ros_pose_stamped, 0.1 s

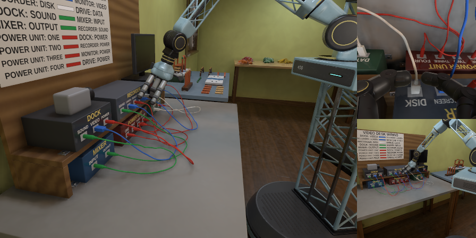R 835 -151 138, 36 0 -93, 28 95 11, 15, tips 0 -20 158, 30 125 157, 0 18 160, -30 125 157. Camera 847 884 421, -12 -93 -35, -99 12 2
pose: {position: {x: 0.8353, y: -0.1514, z: 0.1382}, orientation: {x: 0.149, y: 0.971, z: 0.028, w: 0.183}}
gripper: {position: 0.0150}
thumb: {thumb_x: 0.0000, thumb_y: -0.0204, thumb_z: 0.1577}
index: {index_x: 0.0303, index_y: 0.1248, index_z: 0.1570}
middle: {middle_x: 0.0000, middle_y: 0.0179, middle_z: 0.1604}
ring: {ring_x: -0.0303, ring_y: 0.1250, ring_z: 0.1567}

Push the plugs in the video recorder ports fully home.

pose: {position: {x: 0.8369, y: -0.1519, z: 0.1383}, orientation: {x: 0.149, y: 0.971, z: 0.028, w: 0.183}}
gripper: {position: 0.0080}
thumb: {thumb_x: 0.0000, thumb_y: -0.0170, thumb_z: 0.1577}
index: {index_x: 0.0303, index_y: 0.1248, index_z: 0.1572}
middle: {middle_x: 0.0000, middle_y: 0.0147, middle_z: 0.1603}
ring: {ring_x: -0.0303, ring_y: 0.1250, ring_z: 0.1570}
